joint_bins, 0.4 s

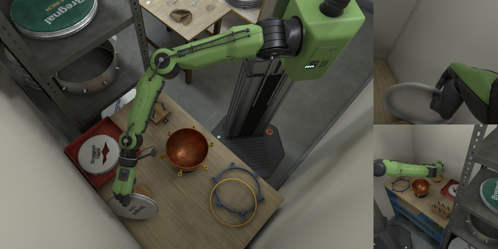R joints -25 77 65 10 84, 448 -682 173, 42 -12 -90, 86 -26 43, 0, tips 18 38 106, 19 51 107, 6 44 63, -10 42 57. Torso joints 776. Base. Camera 646 -497 1116, -45 5 -89, 11 99 0

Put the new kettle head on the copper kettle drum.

127 131 128 128 131 0 128 128 128 128 128 128 128 128 128 128 128 128 160 128 128 128
